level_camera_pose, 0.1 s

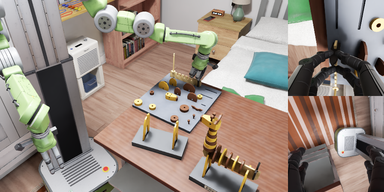R -388 764 627, -14 97 18, -61 -23 76, 126, tips 18 -74 147, 18 74 147, -18 74 147, -18 -74 147. L 264 777 1150, -9 97 22, -61 12 -78, 1, tips 19 5 146, 18 -12 147, -18 -5 145, -18 5 145. Base. Camera 855, -2 62 79, 100 3 0
R403691407486597518439477576126t500500500i500500500m500500500r500500500 L566694537491597522439512422001t500500500i500500500m500500500r500500500 B500500500

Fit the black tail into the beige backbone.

Rr500500501 L567693537491597521439512422000t500489494i500520491m500514493r500486492
